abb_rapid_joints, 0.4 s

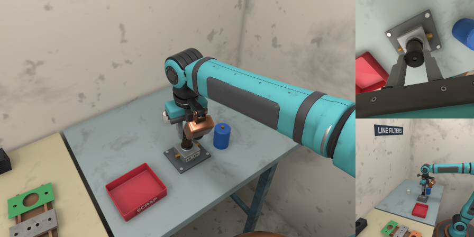R joints 4 -18 117 0 81 -163, 467 -26 108, 0 0 -100, -36 -93 0, 31. Camera 65 360 674, 56 -49 -67, -68 -73 -3
MoveAbsJ [3.7,-18.1,116.8,-0.1,81.4,-162.8], vmax, fine, tool0;
g_MoveTo 31.4;

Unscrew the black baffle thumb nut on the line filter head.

MoveAbsJ [3.9,-18.2,116.9,0.3,81.2,-107.7], vmax, fine, tool0;
g_MoveTo 43.5;
